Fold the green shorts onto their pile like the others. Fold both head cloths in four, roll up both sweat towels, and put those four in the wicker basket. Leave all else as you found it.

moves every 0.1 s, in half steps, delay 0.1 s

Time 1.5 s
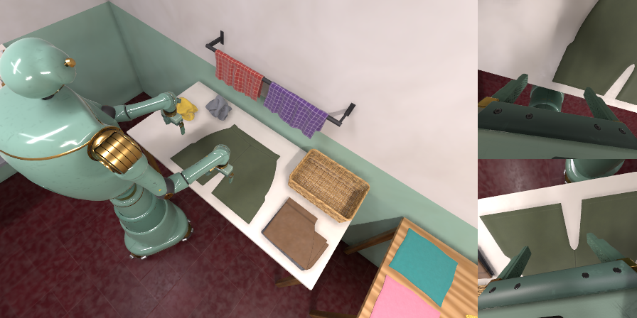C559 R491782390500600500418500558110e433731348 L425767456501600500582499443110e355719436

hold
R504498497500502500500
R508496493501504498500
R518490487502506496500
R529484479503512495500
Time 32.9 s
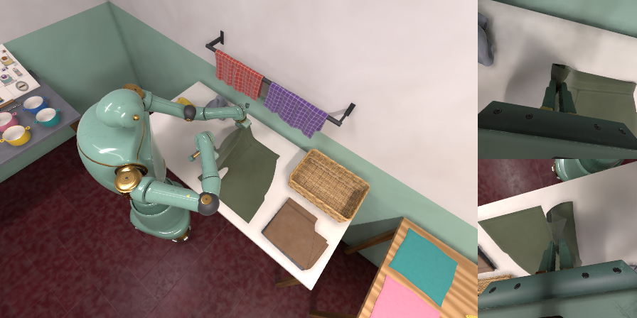C559 R476768402504600505424500565009e481714327 L525793483522594526575500434008e443758478

hold
hold
hold
hold
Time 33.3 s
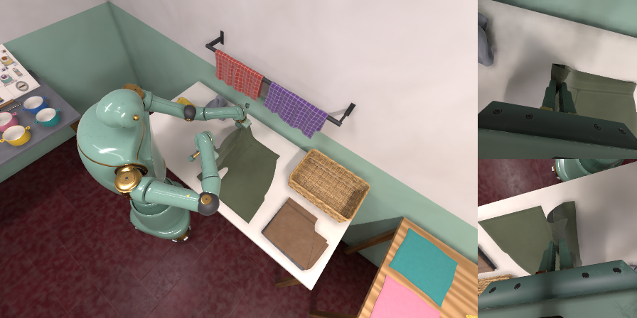C559 R476768402505600505424500565009e481714327 L525793483522594526575500434008e443758478

R498498499
hold
hold
hold
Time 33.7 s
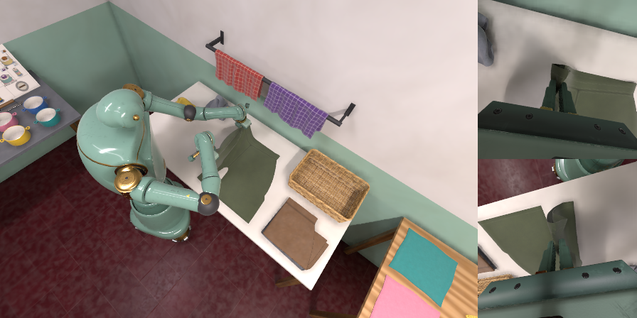C559 R476768401505600505424500565009e481714327 L525793483522594526575500434008e443758478

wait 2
B501499499
B503496499
B507491500
B512485500
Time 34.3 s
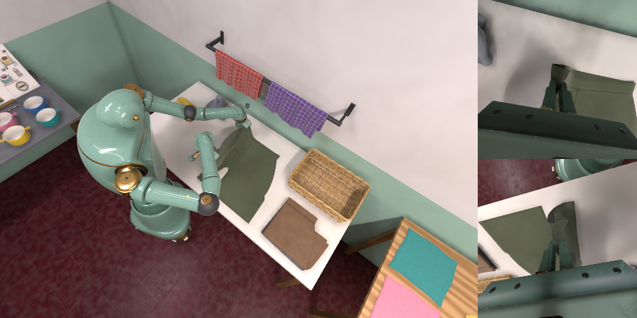C559 R477768401505600505424501565009e483714325 L526793482522594526575500434008e445758476

B515480500
B517477500
B520474500
B521472500
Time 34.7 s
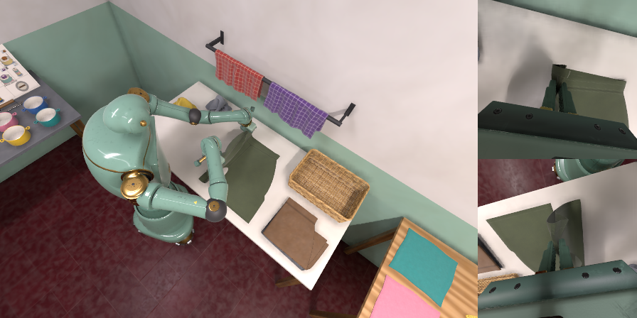C559 R486768393505600505424500565009e492714317 L535793475522594526575500434008e454758468

B521472500
B521473500
B519475500
R497498501 B517478500
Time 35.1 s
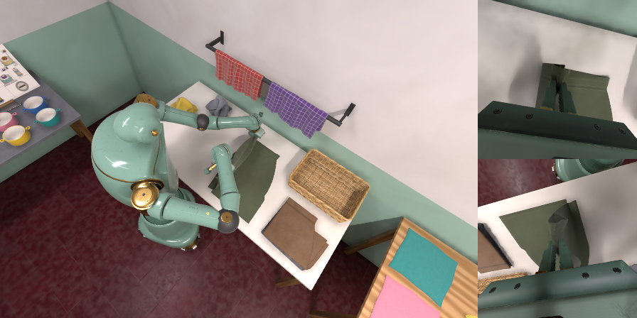C559 R496768384504600505424500565009e501714310 L546793466522594526575500434008e463758461

B514482500
B510487500
B505493500
hold
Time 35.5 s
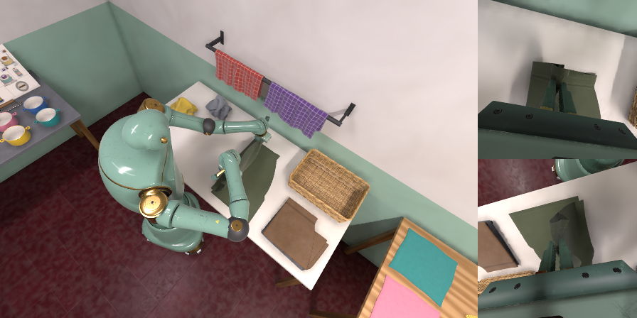C559 R504768378504600505424500565009e509714303 L554793459522594526575501434008e471758454

hold
hold
hold
hold
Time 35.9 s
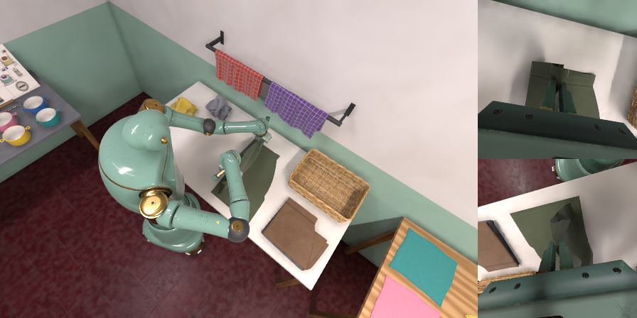C559 R504768377505600505424500565009e509714303 L554793459522594526575500434008e471758454

hold
hold
hold
hold
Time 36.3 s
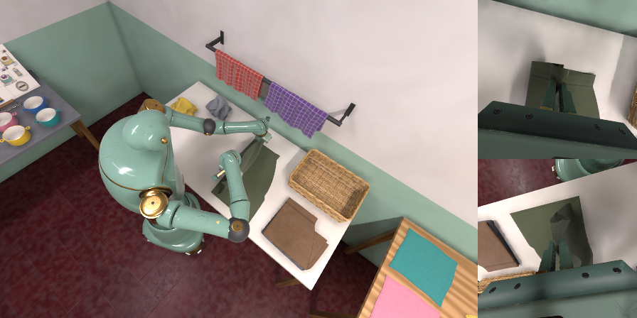C559 R504768377505600505424500565009e509714303 L554793459522594526575500434008e471758454

R502504496 L500500500
R508510493503500504500 L501502498
R515518488505498507500 L504506497503498499500
R521526481507496508500 L507510495504498500500
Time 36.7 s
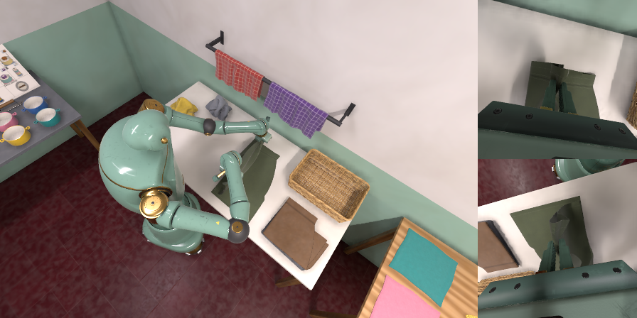C559 R506770377503600506423498564009e509717300 L554794459522594526576500434008e472757453

R524532479509496509500 L510512494504498500500
R525536477509498509500 L509512496505498498500
R522540478509498509500 L509512496504498497500
R522540478509498509500 L511512496503498499500
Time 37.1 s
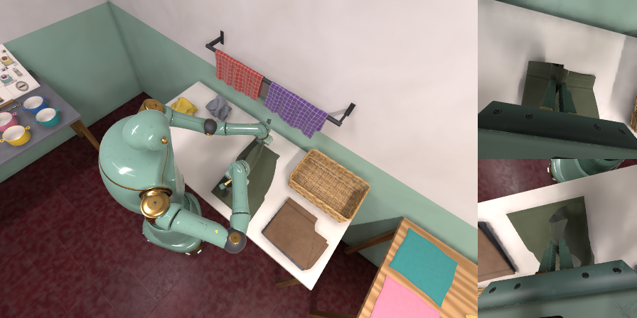C559 R511777372495599512422488562009e505726292 L557797458522593530577503436008e473755452

R520542479509498509500 L512512495504498500500
R519542480509498509500 L509512496505498498500
R516540481509498509500 L509510496504498497500
R513536484507498508500 L506510496503498499500
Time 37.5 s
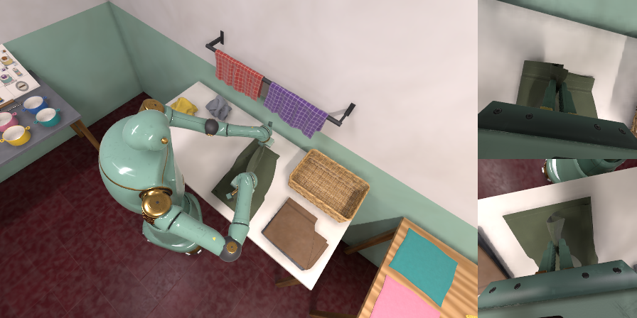C559 R515786368488598518423479560009e502732288 L559799457522592533578504437008e475753450

R509528487504500506500 L505508498
R505516491503500504500 L504504500503500499500
R499506497
hold
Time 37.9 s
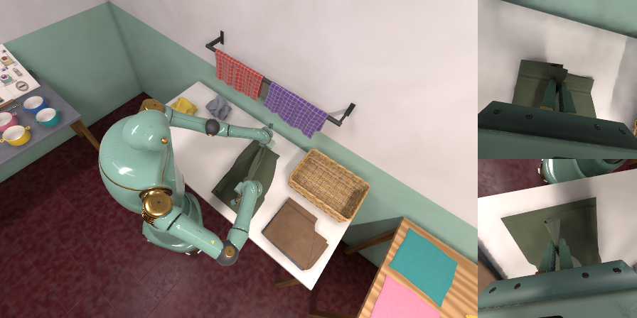C559 R517792365483596522423473558009e500736286 L560801456521591534579505438008e476751448

hold
hold
hold
L497498501 B500499500
R496498503 L496498503 B501499500
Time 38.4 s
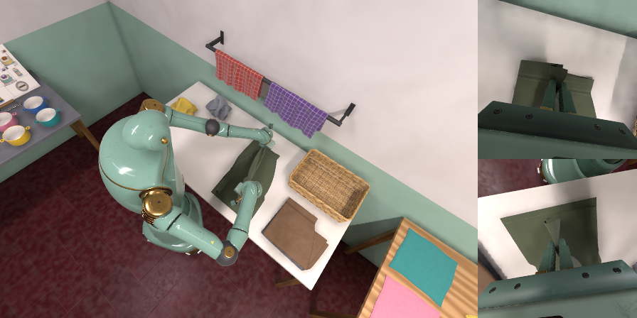C559 R517793365483596522423473558009e500736286 L560801456522591535579505438008e476751447

R496498504 L496500504 B502498500
R495500506 L495500506 B502497500
R493500505 L494498508 B502496500
R490498506 L491498509 B502495500
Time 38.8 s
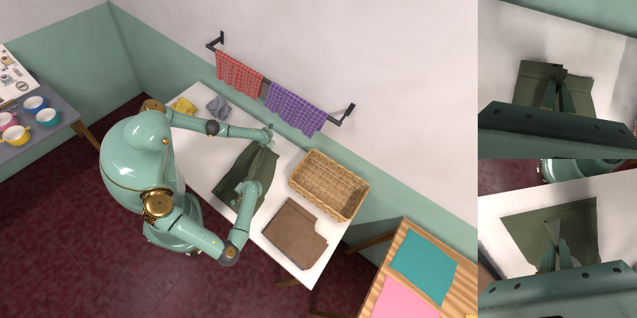C559 R517793365483596522423473558009e501736285 L560801456522591535579505438008e476753448

R489498508 L491500509 B503494500
R488498510 L490500511 B504493500
R489500512 L489498512 B504493500
R487500513 L486500515 B504492500
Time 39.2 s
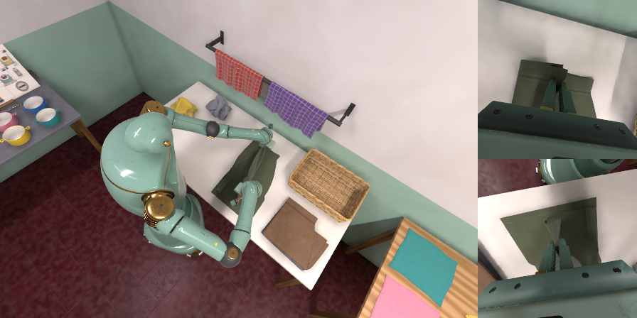C559 R517793365483596522423473558009e503737284 L560801456522591535579505438008e476755448

R484498514 L485498517 B505491500
R484498514 L486498515 B505491500
R485500517 L485500517 B506490500
R482498518 L481500520 B506489500
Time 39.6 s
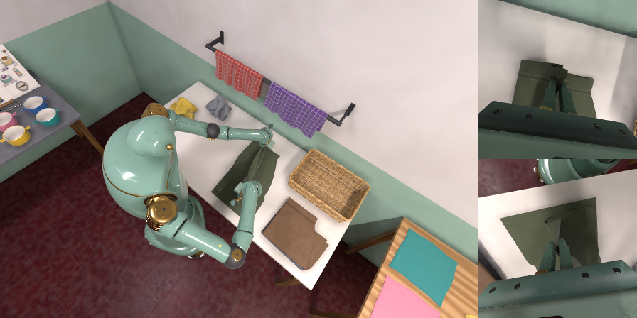C559 R517793365483596522423473558009e508737283 L560801456522591535579505438008e477760447

R482498518 L481500520 B506489500
R479498519 L480498521 B507488500
R480498521 L480500521 B507487500
R480500521 L480500521 B507487500
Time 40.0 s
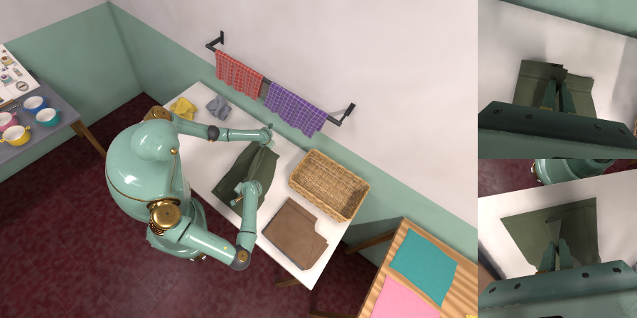C559 R517793365483596522423473558009e512737282 L560801456522591535579505438008e477763446

R478500522 L479498523 B507487500
R477498524 L478498525e484510523 B508486500
R477498524 L477500524 B508486500
R478500522 L479500523 B508486500
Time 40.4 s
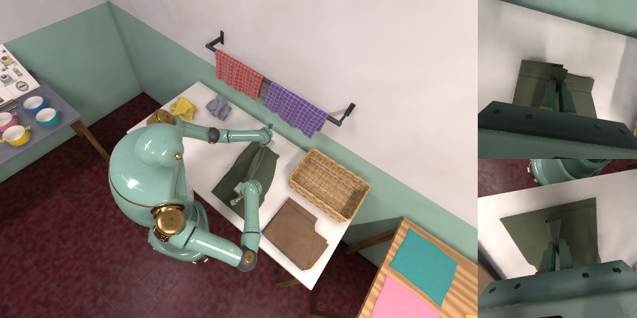C559 R517793365483596522423473558009e520738281 L560801456522591535579505438008e477767445

R477498524 L477498524 B508485500
R477498524 L477498524 B508485500
R478498522 L477500524 B508486500
R477498524 L478498527 B508486500
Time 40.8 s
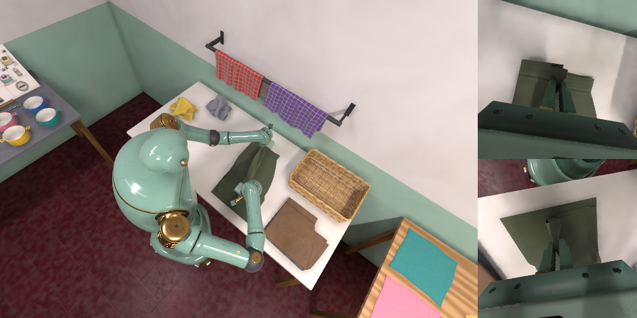C559 R517793365483596522423473558009e526739281 L560801456522591535579505438008e478770443

R476498526e503510524 L478500527 B508485500
R477500524 L477498524 B508485500
R478500522 L477498524 B508485500
R477498524 L478498525 B508486500
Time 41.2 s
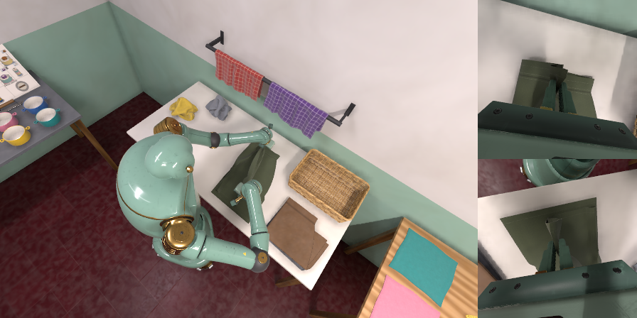C559 R517793365483596522423473558009e530740281 L560801456522591535579505438008e478772441

R477498524 L477500524 B508486500
R478498522 L477500524 B508486500
R478498520 L480498521 B508486501
R478500520 L480498521 B507487500
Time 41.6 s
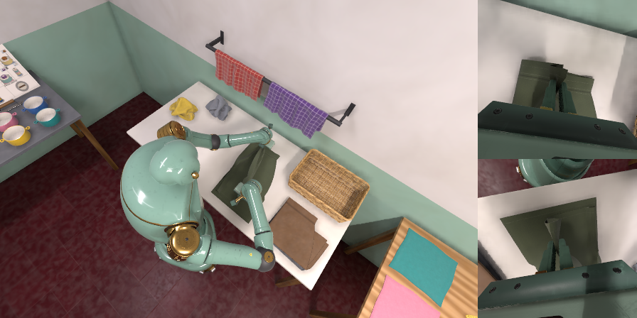C559 R517793365483596522423473558009e538741281 L560801456522591535579505439008e479774438

R480500521 L480498521 B507488500
R480498521 L480500521e484500519 B507488500
R481498520 L483500520 B506488500
R483498516 L482498518 B506489500
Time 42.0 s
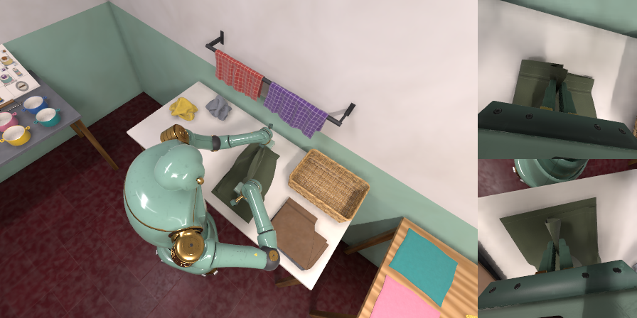C559 R517793365483596522423473558009e542741282 L560801456522591535579505439008e479774437

R483498516 L482498518 B506490500
R485500517 L485500517 B505490500
R486500515 L486500515 B505491500
R486498511 L487498513 B505492500
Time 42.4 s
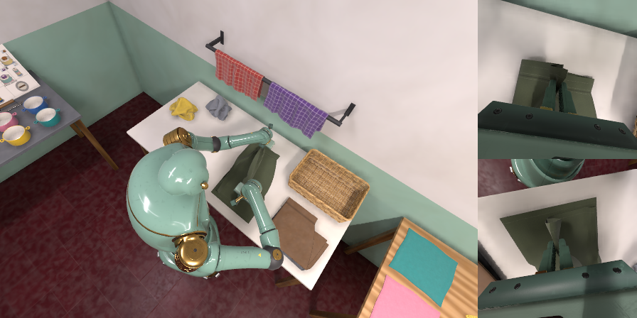C559 R517793365483596522423473558009e545741283 L560801456522591535579505439008e479775436

R487498512 L488498514 B504492500
R489498512 L489498512 B504493500
R488498510 L491498509 B503494500
R491500509 L491500509 B503495500
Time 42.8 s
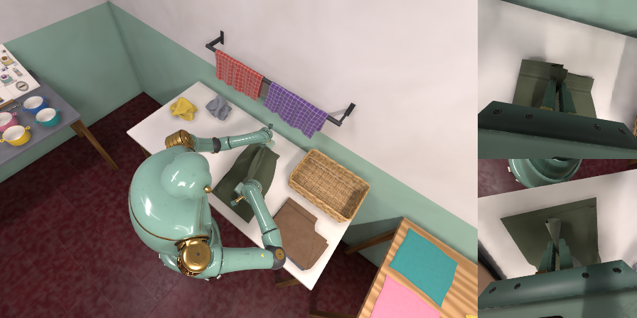C559 R517793365483596522423473558009e547741284 L560801456522591535579505439008e479775435

R493500505 L492498507 B502496500
R494500504 L495498506 B502496500
R494498504
L497500501 B501499500
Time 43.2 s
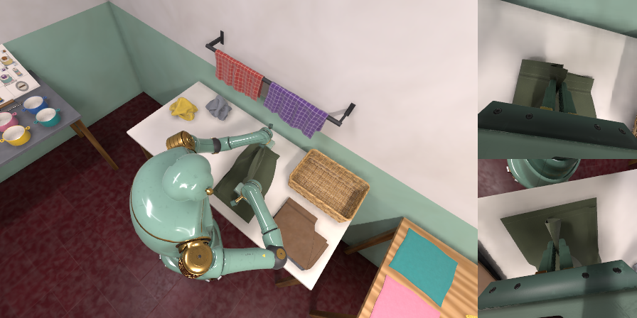C559 R517793365483596522423473558009e548741284 L560801456522591535579505439008e480775434

hold
hold
L500498500
hold
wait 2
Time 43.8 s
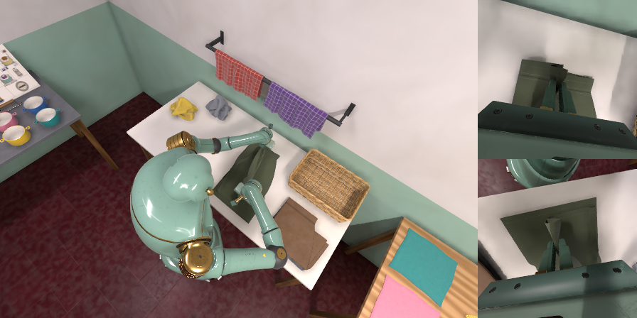C559 R517793365483596522423473558009e548741284 L560801456521591535579505439008e480775434

hold
R502502496 L502500496502500501500
R504504493501500503500 L504502493503500504500
R507510486504500506500 L508504488504498509500
R513516479505498507500 L510506485505496512500
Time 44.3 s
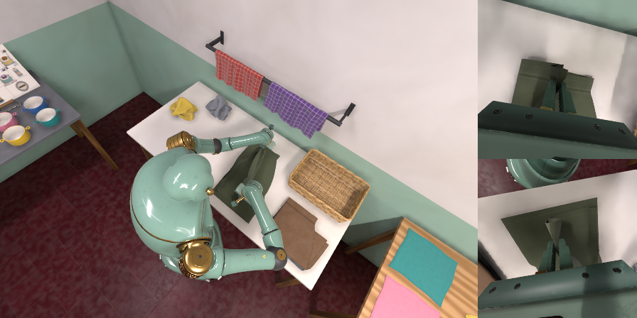C559 R518794364481595523424471558009e548743281 L561802455518591536579509439008e482775432

R516520477504498509500 L514510480506496514500
R514524476506498510500 L514512480507496517500
R514528476506498510500 L514512480509496518500
R514528478505498512500 L513514479510496516500
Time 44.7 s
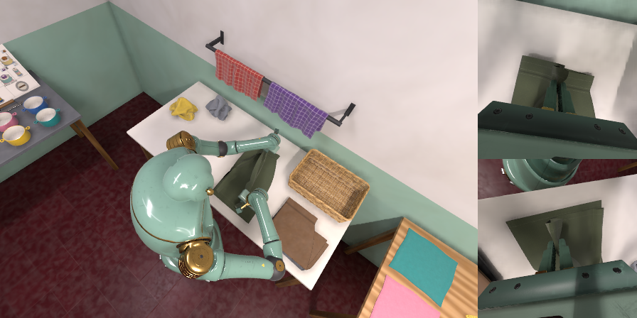C559 R521799359474593527425464555009e547747274 L564805451507591541579520442006e489774428

R510530480505498512500 L512516481510496516500
R509532482506498510500 L511518483507496517500
R509534482506498510500 L510520485506494519500
R505534485506498510500 L510520485507494517500
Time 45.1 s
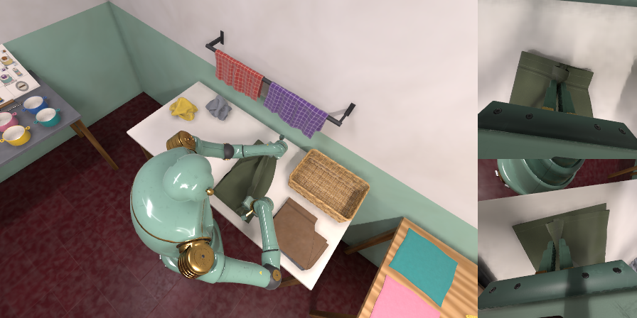C559 R524807355465588531428454551009e542754265 L567809447491588547577536448006e499769420

R505532487504498509500 L509518487506496514500
R503528490505498507500 L505516489505498512500
R501520494504500506500 L503512495504498509500
R500512496 L502506496502498505500
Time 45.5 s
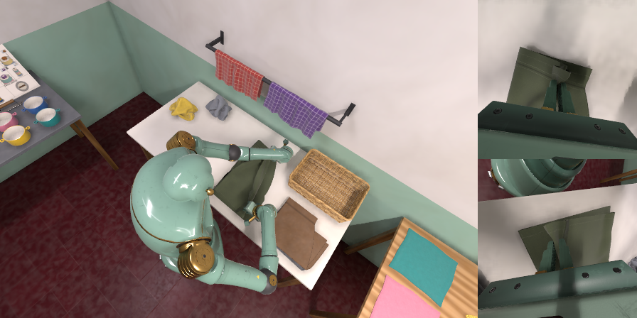C559 R525813352459585533431447549009e539758263 L568813444481584550574546451006e506763416

L501502498501500503500
hold
hold
hold
hold
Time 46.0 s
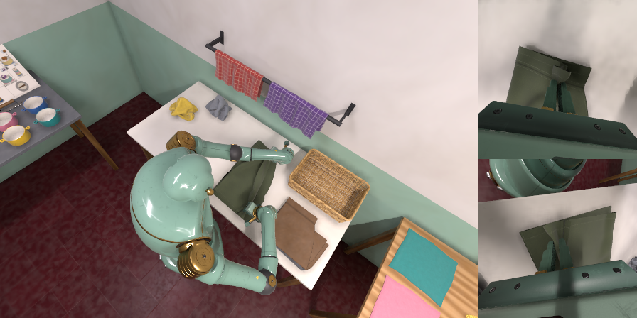C559 R525814352459585533431447549009e539758262 L569814444480584550574547452006e507762415

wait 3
R505500494 L501498498
R513500488500500500510 L504498497500500500510
R509498491500500500507
L501498498
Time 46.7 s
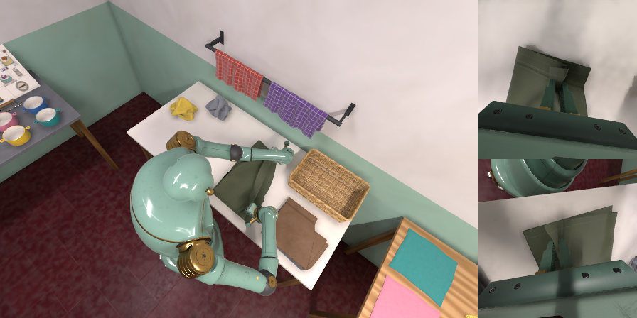C559 R527814351459585533431447549019e539758261 L569814444480584550574547452016e508762415

hold
R500498500500500500510 L500496500500500500510
R501496498 L501494498497500496500
R504494497500500500513 L502494496495500493504
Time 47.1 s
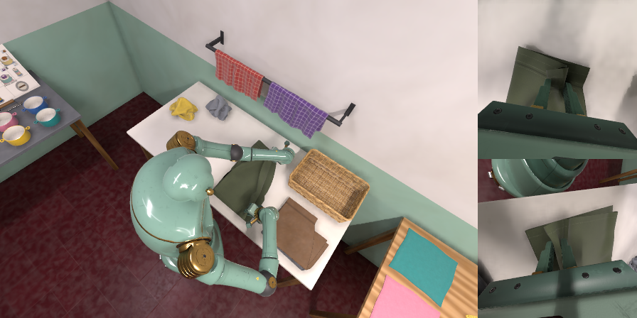C559 R527813351459585533431447549026e539758261 L569813444480584550574547451026e507762415

R509492496 L508496493494500490500
R513494491 L517498488491500487500
R522496484 L522498482490500484500
R525498481 L525500481490500484500
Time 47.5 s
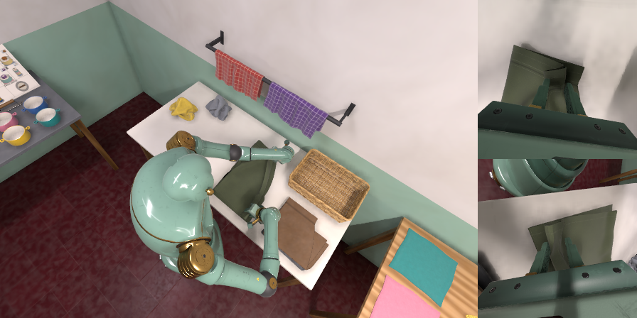C559 R529812349459585533431447549030e540756260 L572813442488588545578537449030e506763416

R525498481 L525502481489500486500
R528496480 L525500481489500486500
R525490481 L526494480490500484500
R522484482499500497500 L522488478490500484500
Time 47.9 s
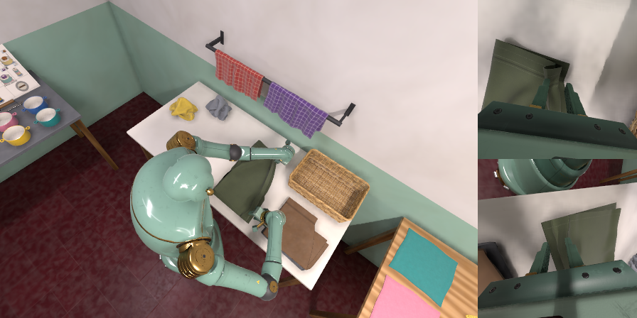C559 R536812345459585534431447549030e540754257 L578813437498592538581524447030e506763416

R522472487492500489500 L514474478493500483500e487512509
R522460493486500479500 L504458479493500483500
R518452500481500475500 L490448484495500484500
R513450505481500475500 L480446486496500487500
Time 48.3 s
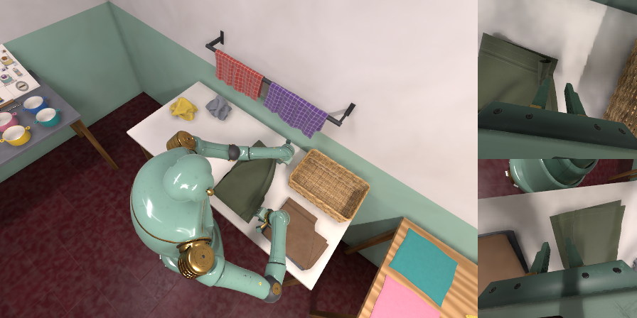C559 R541805342468591527426458552030e544746258 L580806433510594532583510446030e502767417

R507452508481500475500 L473450491495500488500
R504458511483500476500 L471456494494500490500
R501474507489500486500 L481474497496500494500
R501490503496500496500 L494492499
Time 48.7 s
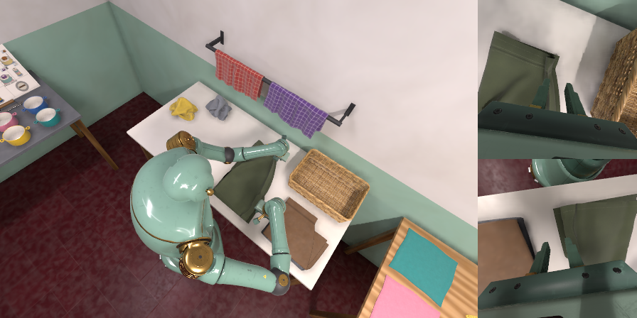C559 R543795344486598515420480557030e549737264 L575795431519594529584500445030e497772416

R500498500
hold
hold
hold
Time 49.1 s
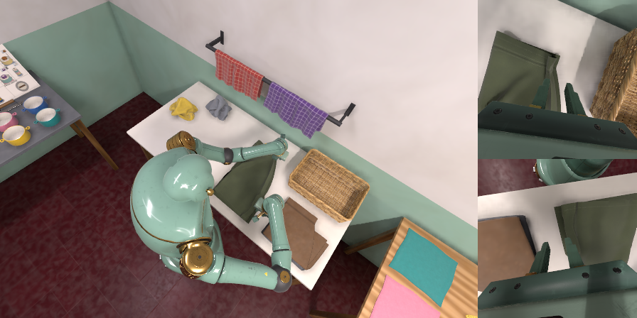C559 R543795344486598514420481557030e549737264 L575795431519594529584500445030e498772416

L498498499
R497500501
L498498499
hold
hold
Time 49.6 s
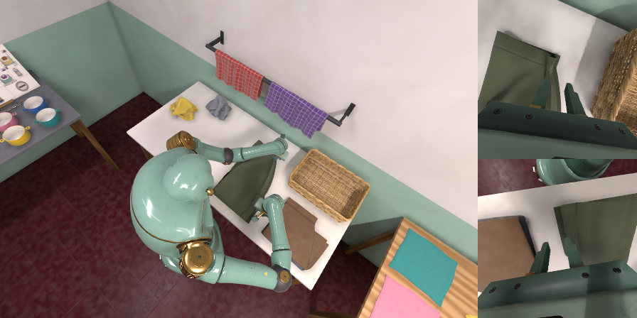C559 R542795345486598514420481557030e549737265 L575795431519594529584500446030e498772416

R500498500 L498498499
R500488500e499484502 L500488500e502492479
R498472499e497456501 L500470500e506478454
R498456499501498498500e497434501 L499454497e506464440
R498448499e496428503 L496446498e509456437
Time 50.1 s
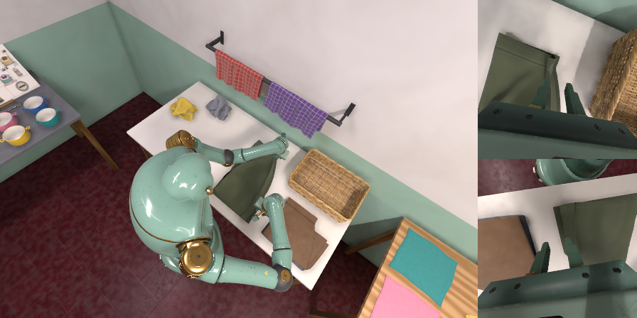C559 R542790345486598514420481557030e549728265 L575790431519594528584499445030e499768407

R500452500e495438502 L498452499e506454449
R500458500e493448501 L500460500e502454461
R500462500e492450503 L500464500e502452465
R500462500e492450503 L498464499e502450465
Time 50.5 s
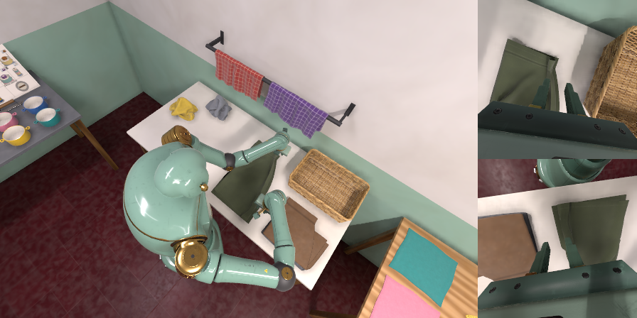C559 R542780345487598514419481556030e547715265 L575780431519594528584500445030e500757398

R500466500e492452503 L498466499e501448462
R498478499e494462504 L500478500e501454462
R498494499e496482503 L500494500e502474470
Le502494483
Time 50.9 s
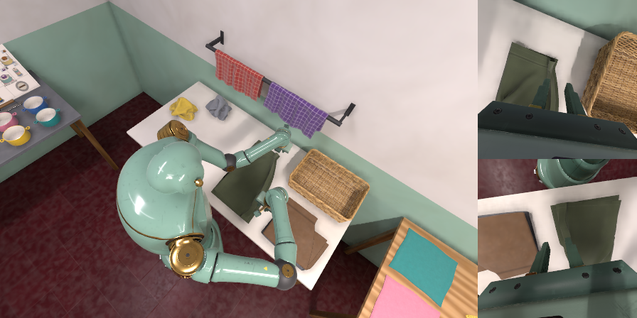C559 R542774345487598514419481556030e546708266 L575775431519594528584500445030e501747390

hold
hold
hold
B500500502
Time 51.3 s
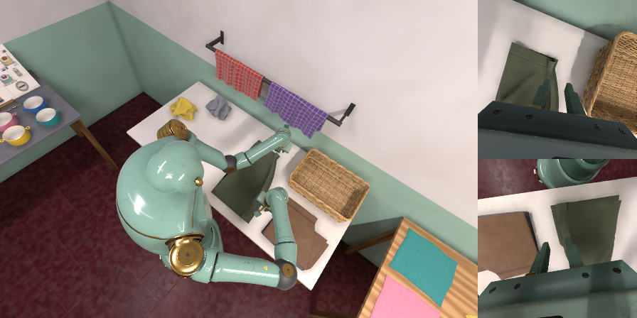C559 R542775345487598514419481556030e546708266 L575775431519594529584500445030e501748389

R500498500 B500498510
B501495521
B501492534
B501490546
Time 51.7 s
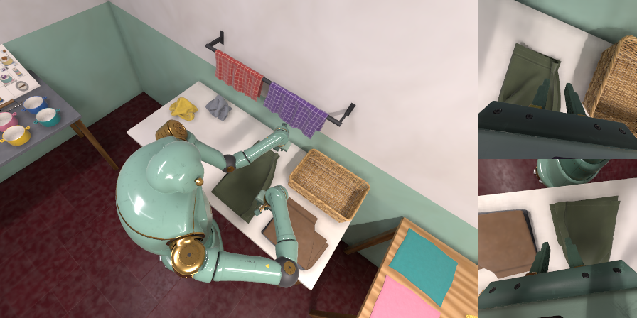C559 R542775348486598514417481552030e551708270 L571775435517594530586500449030e498748391

B502488555
B503487563
B503486569
B503484573
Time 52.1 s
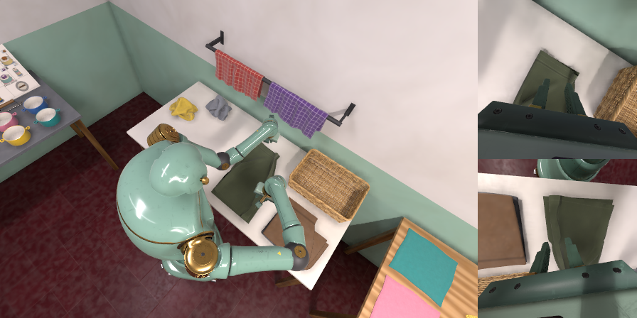C559 R541775358484598511410481539030e560708281 L555775449513594532593500463030e491748394

B503484575
B503484573
B503485570
B503487565
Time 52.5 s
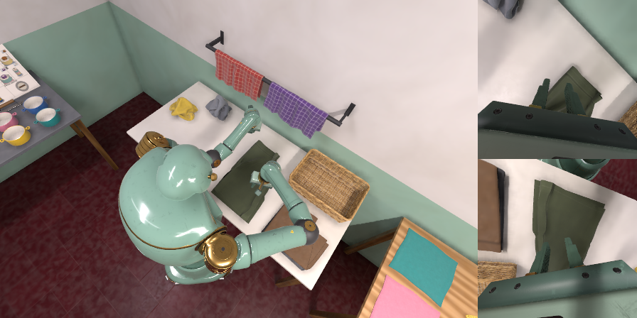C559 R535775374482598507403481515030e573708308 L526775466504594534599500487030e476748397

B502488556
B502490546
B501492536
B500495524
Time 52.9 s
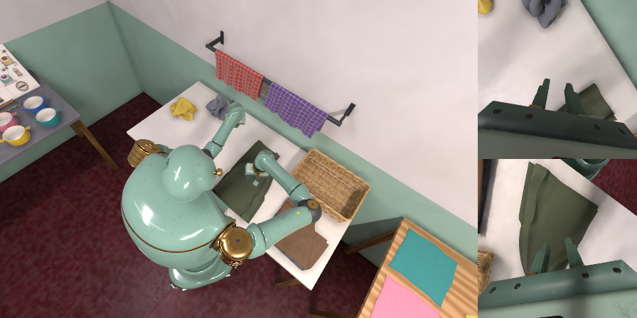C559 R528775384481598504402481499030e577708323 L505775473499594534600500504030e468748397

B500498511
hold
hold
hold
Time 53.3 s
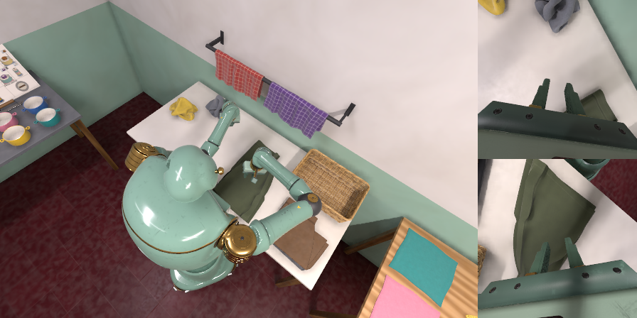C559 R527775386481598503402481496030e578708325 L501775474498594534600500507030e467748396

R501500498 L499498497500502500500
R504500497501498498503 L501500494499506502503
R508498497501494498500 L501500489499514502500
R513498497499492497500 L501500485498520504503
